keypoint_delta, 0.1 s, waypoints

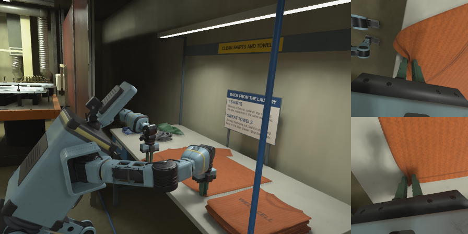R 169 589 1082, 1 100 1, 87 -1 50, 13. L -134 590 1440, 1 100 0, 87 -1 50, 13. Base. Camera 1404, 1 20 98, 100 -6 0

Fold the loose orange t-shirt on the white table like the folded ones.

R501503500503500502494501498 L502503500492501498500500503
